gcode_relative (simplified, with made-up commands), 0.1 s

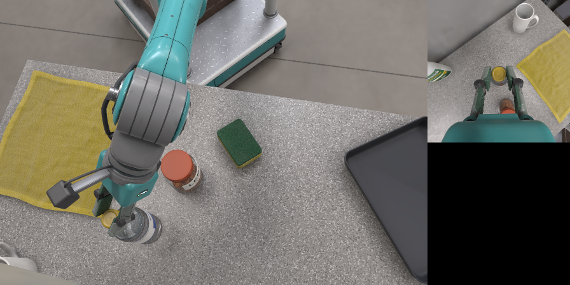R 959 -662 1134, 6 -64 -76, -100 -10 0, 30. Camera 1139 -523 1664, -31 11 -94, 59 80 -11

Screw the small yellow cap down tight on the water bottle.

G91 G1 X0.7 Y1.0 Z0.0 A-0.1 B0.1 C-0.3 S20.4
